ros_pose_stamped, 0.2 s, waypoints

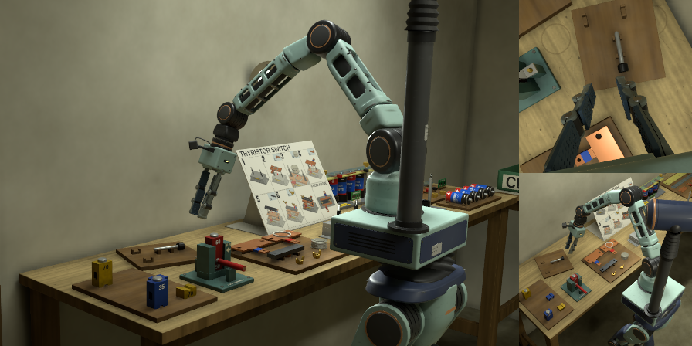R 588 83 140, 13 32 -94, 96 -29 4, 36. Base. Camera -727 1470 581, 61 -77 -17, -78 -63 3
pose: {position: {x: 0.5879, y: 0.0834, z: 0.1396}, orientation: {x: -0.788, y: -0.590, z: -0.151, w: 0.091}}
gripper: {position: 0.0359}
base: {forward: 0.0000, left: 0.0000, turn_left: 0.000}

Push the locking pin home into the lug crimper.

pose: {position: {x: 0.6269, y: 0.0827, z: 0.0846}, orientation: {x: -0.804, y: -0.568, z: -0.156, w: 0.082}}
base: {forward: -0.0004, left: -0.0004, turn_left: 0.000}
